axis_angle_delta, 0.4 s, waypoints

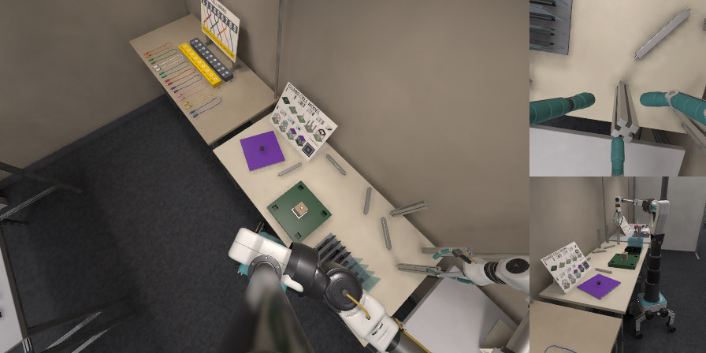R 245 -647 1143, -1 1 -100, 66 -75 -1, 57, tips 0 -35 200, 30 17 200, -30 17 200. Base. Head 24 69. Camera 23 10 1993, 33 15 -93, 40 -91 -1

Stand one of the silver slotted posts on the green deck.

position: -0.3 -4.3 -1.2; rotation: -0.54 -0.14 0.83 0.9; gripper: 5.8; thumb: 0.0 0.0 0.0; index: 0.0 0.0 0.0; middle: 0.0 0.0 0.0
